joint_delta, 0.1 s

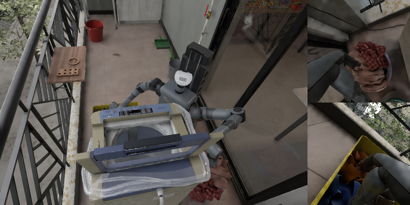R joints -14 44 -9 68 14 -25 55, 383 -617 55, 0 1 -100, 76 -65 0, 96, tips 17 -13 122, 29 106 123, 6 107 125, -18 107 121. L joints 61 132 -54 125 119 -100 94, 325 450 574, -28 -51 -81, -2 -84 54, 90, tips 17 8 123, 28 -97 126, 6 -101 125, -17 -101 121. Torso joints 98. Base. Camera 999 416 1770, -52 -36 -77, -65 76 9

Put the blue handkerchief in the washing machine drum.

R527476494443485529494500t500500500i500500500m500500500r501500501 L500500500500500500500501t500500500i501496498m500500500r500500500 B500500500
